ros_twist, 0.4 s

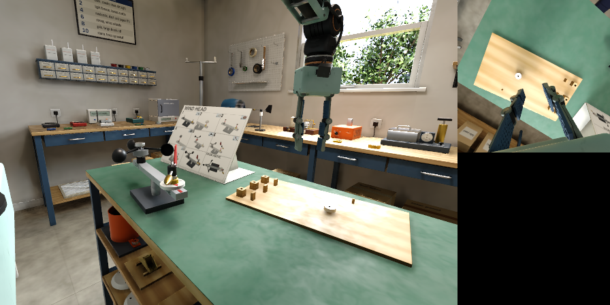R 664 0 192, -1 -1 -100, -77 64 0, 47. Base. Camera 122 -257 294, 68 70 -23, 72 -69 2

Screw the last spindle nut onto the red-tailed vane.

twist: {linear: {x: 0.068, y: -0.122, z: -0.170}, angular: {x: 0.00, y: 0.01, z: 0.33}}
gripper: {position: 0.047}
cmd_vel: {linear: {x: 0.000, y: 0.000}, angular: {z: 0.000}}
